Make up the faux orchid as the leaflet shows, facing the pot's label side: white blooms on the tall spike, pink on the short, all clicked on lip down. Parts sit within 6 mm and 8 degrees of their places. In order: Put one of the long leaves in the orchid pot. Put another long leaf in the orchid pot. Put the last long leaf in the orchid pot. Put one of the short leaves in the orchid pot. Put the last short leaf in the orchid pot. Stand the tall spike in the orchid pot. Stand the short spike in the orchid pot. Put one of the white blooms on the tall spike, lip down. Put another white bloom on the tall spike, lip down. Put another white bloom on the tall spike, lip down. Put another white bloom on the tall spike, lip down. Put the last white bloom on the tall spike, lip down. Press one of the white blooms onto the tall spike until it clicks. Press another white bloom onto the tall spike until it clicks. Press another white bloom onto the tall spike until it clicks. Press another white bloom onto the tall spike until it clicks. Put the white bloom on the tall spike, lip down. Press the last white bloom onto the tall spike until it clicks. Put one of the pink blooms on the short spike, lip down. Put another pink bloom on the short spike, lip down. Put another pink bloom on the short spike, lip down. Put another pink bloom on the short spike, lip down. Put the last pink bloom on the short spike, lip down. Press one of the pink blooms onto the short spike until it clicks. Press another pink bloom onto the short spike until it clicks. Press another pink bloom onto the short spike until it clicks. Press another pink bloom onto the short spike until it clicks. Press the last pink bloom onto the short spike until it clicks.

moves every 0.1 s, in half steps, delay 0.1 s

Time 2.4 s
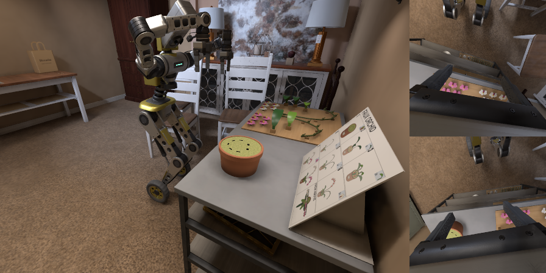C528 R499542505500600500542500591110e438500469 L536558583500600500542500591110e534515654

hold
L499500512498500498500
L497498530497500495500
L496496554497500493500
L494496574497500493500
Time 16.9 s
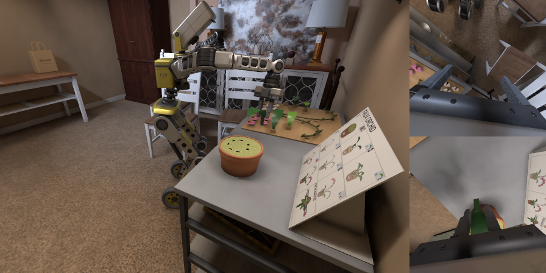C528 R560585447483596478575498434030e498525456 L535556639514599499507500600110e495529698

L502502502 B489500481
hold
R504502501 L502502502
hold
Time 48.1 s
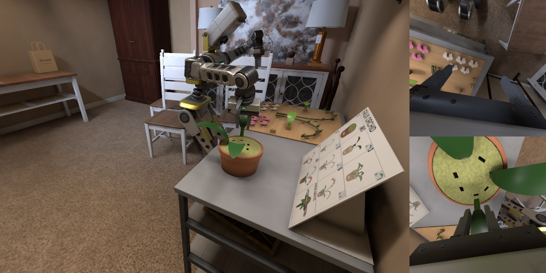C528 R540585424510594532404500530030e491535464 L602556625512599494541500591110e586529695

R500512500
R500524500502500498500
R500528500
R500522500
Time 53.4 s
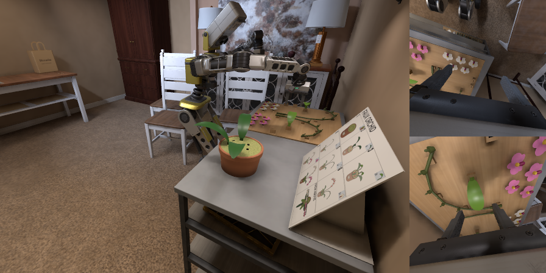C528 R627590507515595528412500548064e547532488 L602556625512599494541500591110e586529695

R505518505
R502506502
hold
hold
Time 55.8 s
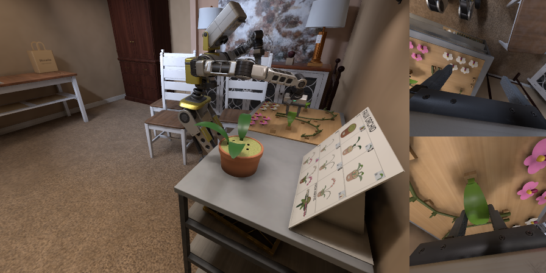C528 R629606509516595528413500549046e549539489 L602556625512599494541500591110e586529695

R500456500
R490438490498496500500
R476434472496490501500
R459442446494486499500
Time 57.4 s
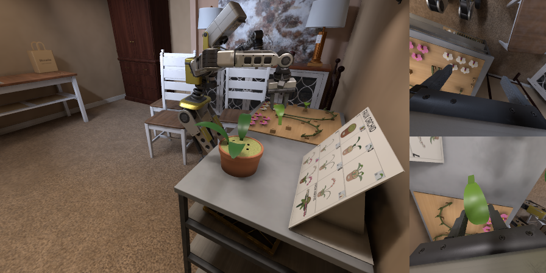C528 R583576457510599513401509509046e507526467 L602556625512599494541500591110e586529695

R421474431497482503500
R416474434499482506500
R415474440503482507500
R412476445505480507500
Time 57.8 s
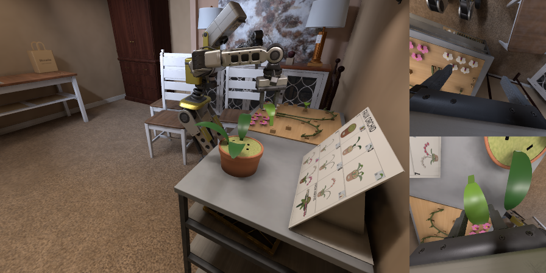C528 R563570442505599514400506494046e497527465 L602556625512599494541500591110e586529695

R407476448506478508500e467496499
R403480458512478511500
R401486467516476512500
R406500481518476510500
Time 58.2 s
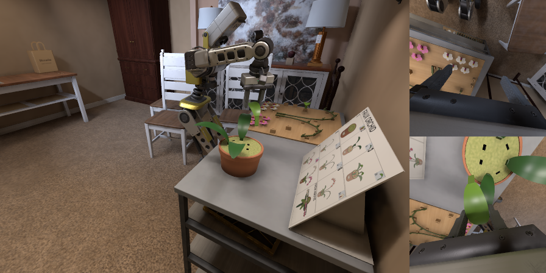C528 R544566434497598522402501479046e490528465 L602556625512599494541500591110e586529695

R412512490519476508500e467508501
R426526500517476508500e469508501
R445540506515478505500e473514500
R466544507511482505500e484518498
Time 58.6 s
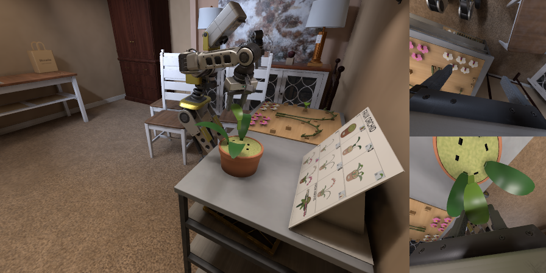C528 R527573434486593533408500462046e484530465 L602556625512599494541500591110e586529695

R483538504505488503500e492514498
R496522501502494500500e496508501
R498508500e498498502
Re500496500
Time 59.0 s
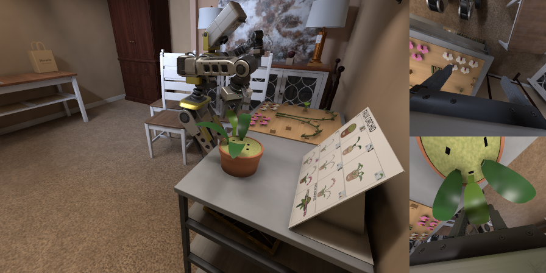C528 R526577434484593535409501458046e482532465 L602556625512599494541500591110e586529695

hold
hold
R502514500498500502500
R502526500
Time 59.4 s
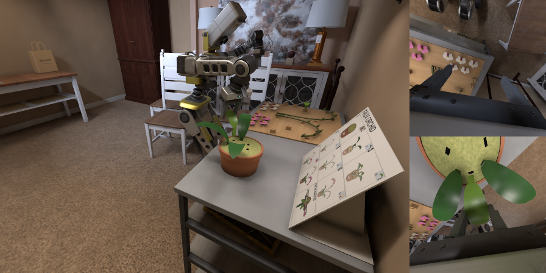C528 R526579434484593533409500458046e482532465 L602556625512599494541500591110e586529695

R500528500
R500522500
R500518502
R500514500
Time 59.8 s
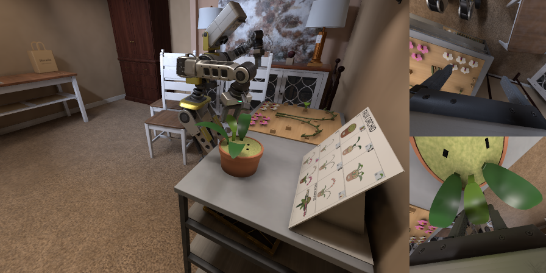C528 R526583434484593534409499458046e482533465 L602556625512599494541500591110e586529695

hold
hold
hold
R500516500
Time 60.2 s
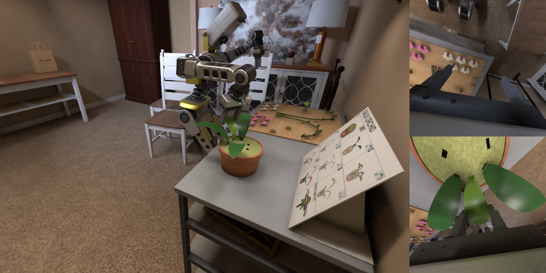C528 R526584434484593534409500458046e482534464 L602556625512599494541500591110e586529695

R500530500
R500532500
R500520500
R500510500
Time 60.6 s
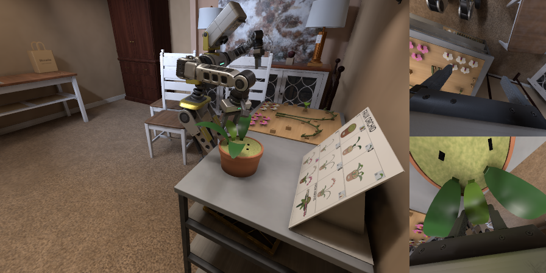C528 R526589434484593534409499458046e482535464 L602556625512599494541500591110e586529695

R500504500
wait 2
R500502500500498500510
R500502500500498500509
R500502500500500500500
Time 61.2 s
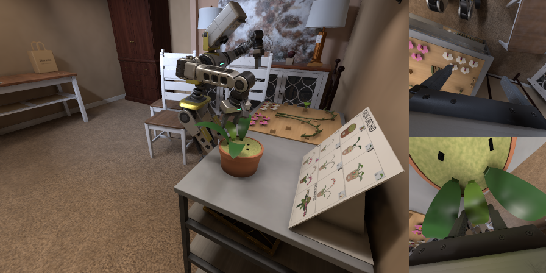C528 R526590434484593533410499457055e482535464 L602556625512599494541500591110e586529695

hold
hold
hold
R504480493
R507462485500498500510
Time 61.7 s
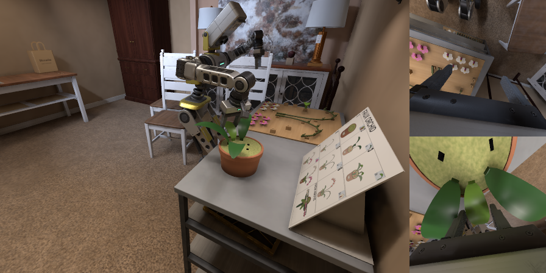C528 R527587433484593533410499457055e482535464 L602556625512599494541500591110e586529695

R510454482498492498500
R512458482497482497500
R515468481495474495500
R515482481495468495500
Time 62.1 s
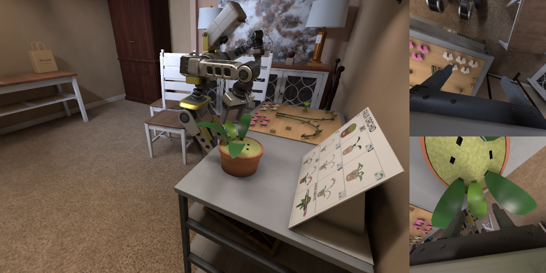C528 R529579429482594528417500445065e487531464 L602556626512599494541500591110e586529695

R510490482495466497500
R510488484495466497500
R509484486497466497500
R509480488498464498500
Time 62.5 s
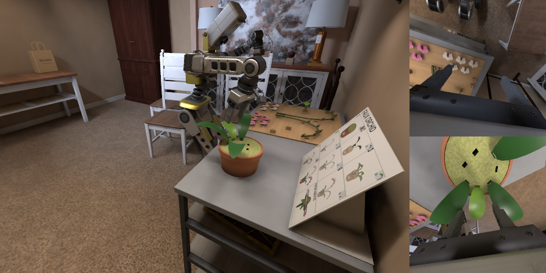C528 R531577426478595520434500425065e491529464 L602556625512599494541500591110e586529695

R507478489498464500500
R504476491500466500500
R501478494502470500500
R501482496502476502500
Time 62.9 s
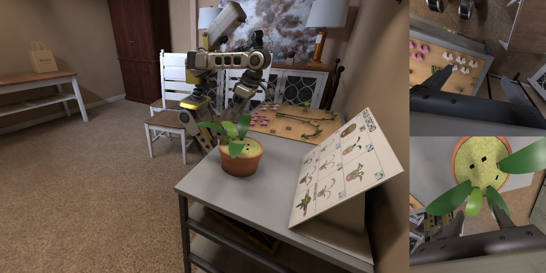C528 R532572424474595515451501413065e494527465 L602556625512599494541500591110e586529695

R500488498500484502500
R500494498500488500500
R498498500500494500500
hold
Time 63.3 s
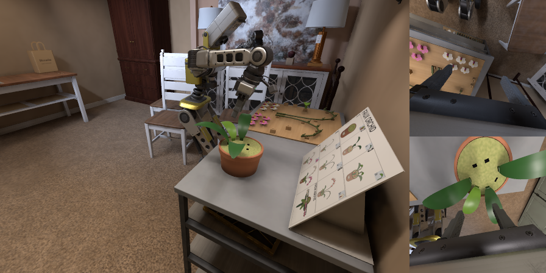C528 R532571424472595513460500408065e494527465 L602556625512599494541500591110e586529695

hold
hold
B500500502
B500500507
B500500515
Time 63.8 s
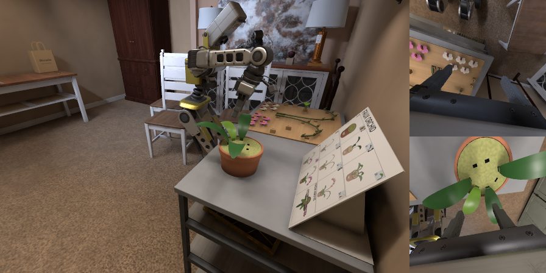C528 R533571424472595512460500408065e495527465 L602556626513599494541500591110e585529695

B500500524
R502500500 B500500533
L500500502 B500500540
R502500500 B500500547
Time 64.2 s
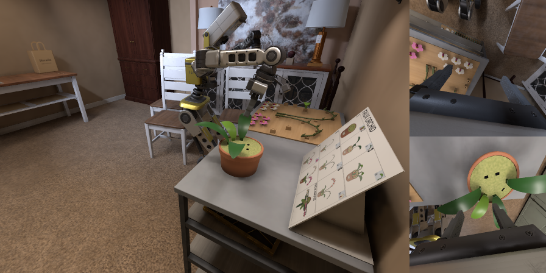C528 R549571427471595510469500405065e507526465 L598556635513599496532500595110e575529702

R502500500 B500500554
B500500560
B500500565
R500500500500498500500 B500500570
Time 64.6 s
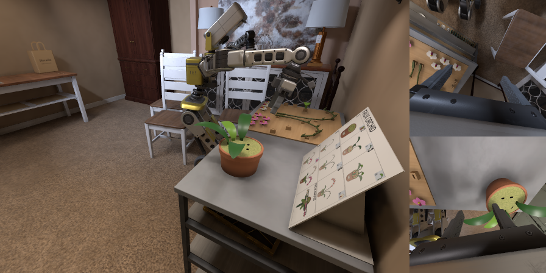C528 R577571438470595505486500401065e530526467 L590556651514599498515500599110e555529713

B500500575
L500500502 B500500579
R502498502 B500500581
B500500583
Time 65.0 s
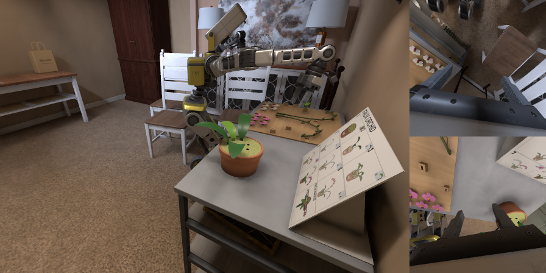C528 R611571459469595497510500401065e558526477 L574556669514599501492500600110e526529722

R500500500 B500500584
B500500585
B500500584
B500500582
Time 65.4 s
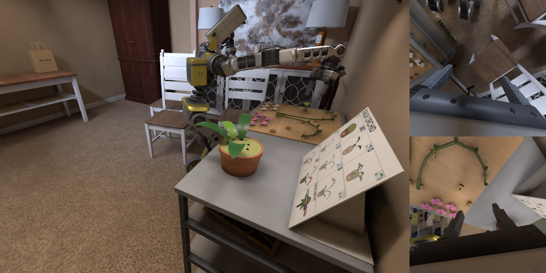C528 R641571490471595490535500406065e586526494 L553556684513599504467500595110e493529723

B500500580
B500500577
B500500573
B500500568
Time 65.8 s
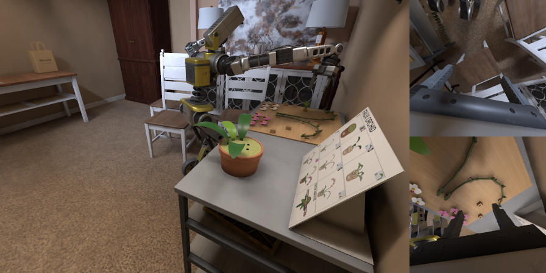C528 R661571524474595483555500417065e606526515 L531556693512599507447500585110e464529717

B500500563
B500500557
R500500498 B500500551
B500500544
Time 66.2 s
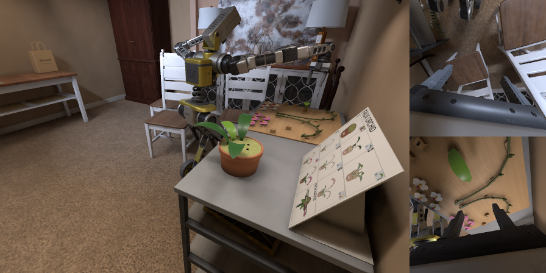C528 R671571552477595479569500427065e618526534 L513556696510599509433500574110e443529708

L502500498 B500500536
R498500498 B500500528
B500500520
R500500498500502500500 B500500512
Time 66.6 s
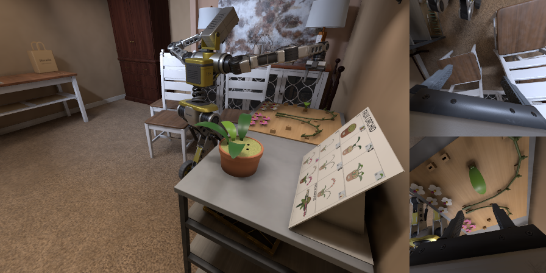C528 R674571567479595477575500434065e623526544 L504556696509599510426500568110e433529702

R500500498e496492499
L502500500
hold
hold
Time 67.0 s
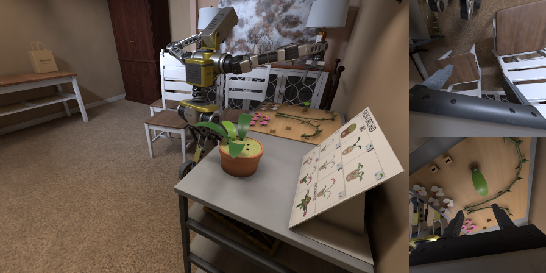C528 R674570568479595477575500434065e623525545 L504556696509599510426500567110e433529702

R503518497500494500500
R506538493500488500500
R509562488498484500500
R510576484498480500500
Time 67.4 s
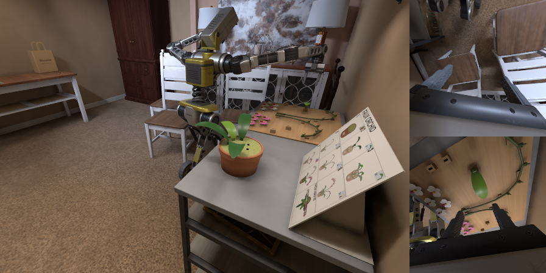C528 R675578567481595475580500440065e623528544 L504556696509599510426500567110e433529702

R508574483500480500500
R505562487500484502500
R502544492500488502500
R501530496500492500500
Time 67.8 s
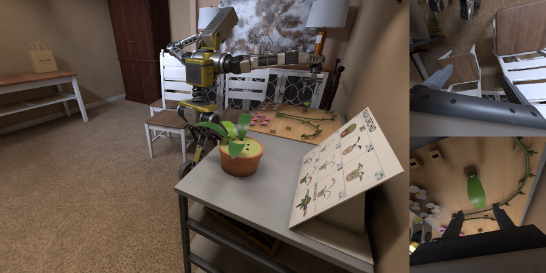C528 R676591564483594472586500450065e624533542 L504556696509599510426500567110e433529702

R500514498
hold
hold
R500518500
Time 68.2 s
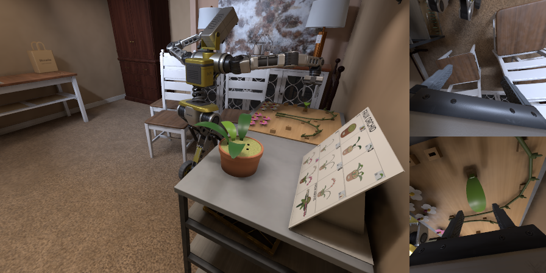C528 R676593563484595472587500451065e624533542 L504556696509599510426500567110e433529702

R500536500
R498548498
R497546495e499522494
R495538493
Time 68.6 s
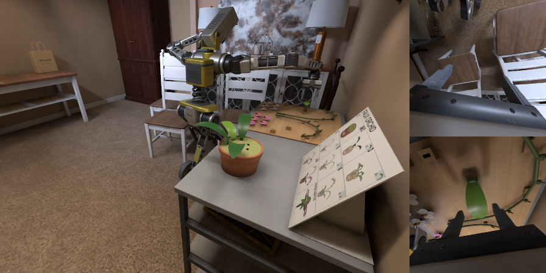C528 R676602563484595472587500451065e624537541 L504556696509599510426500567110e433529702

R496526491
R499512496
hold
hold
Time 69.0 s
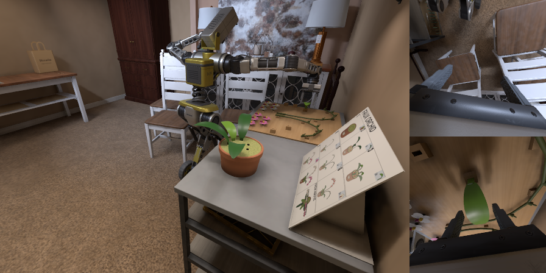C528 R676606562484595472587500451065e624538541 L504556696509599510426500567110e433529702

R500500500500500500460
R500500500500500500460
R500500500500500500460
R500500500500500500490
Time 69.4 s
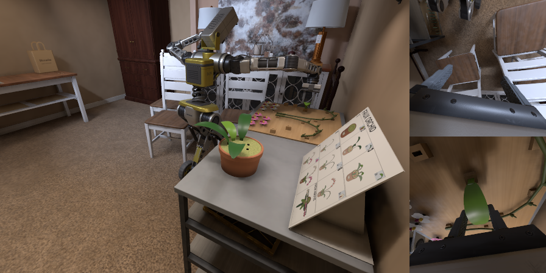C528 R676606562484595472587500451046e624538541 L504556696509599510426500567110e433529702

R500500500500500500490
R500500500500500500490
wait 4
R500480500
R498458498
R502436492498496500500
R505424485498492500500
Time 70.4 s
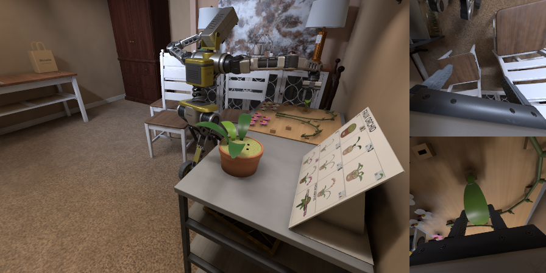C528 R676598561485595471588500452046e623536539 L504556696509599510426500567110e433529702

R514414474497486497500
R519410463495482497500
R517408461496480499500
R509410461496482501500
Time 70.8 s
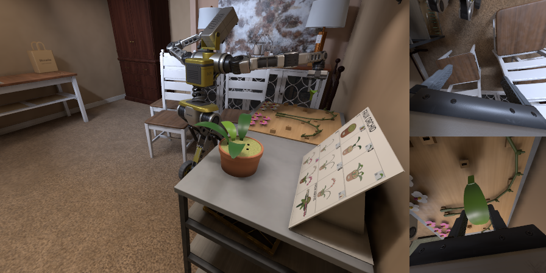C528 R679579554490594468593497463046e622532536 L504556696509599510426500567110e433529702

R502420466497486503500
R496434472497488503500e493472496
R496452481497490503500e492470498
R494468488497492503500e492476498
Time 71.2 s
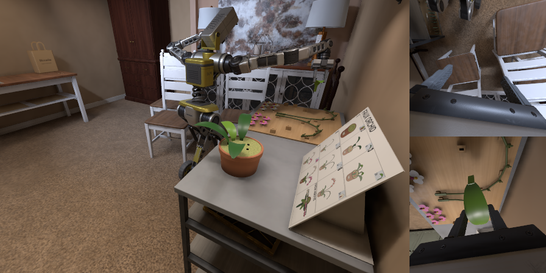C528 R678563548491593465596499473046e620527535 L504556696509599510426500567110e433529702

R497484493e496484501
hold
R500500500
hold
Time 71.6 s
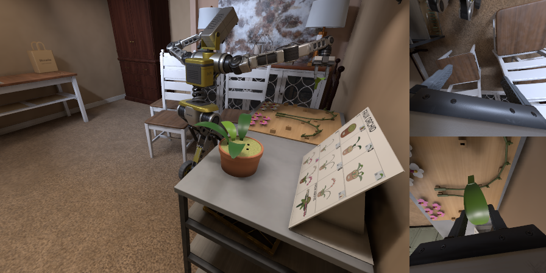C528 R678562547491593465597500474046e620525536 L504556696509599510426500567110e433529702

B500500499
B497500494
B491500485
B484500474
R499500496 B478501464
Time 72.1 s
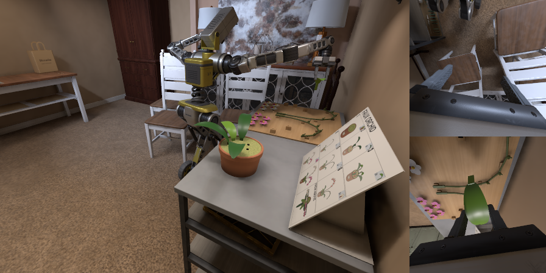C528 R674562538489593465595500470046e615525528 L506556694510599510429500570110e435529702

R499500496 L500500498 B472501454
B467502445
L500498498 B463502437
R498500498 B459503430
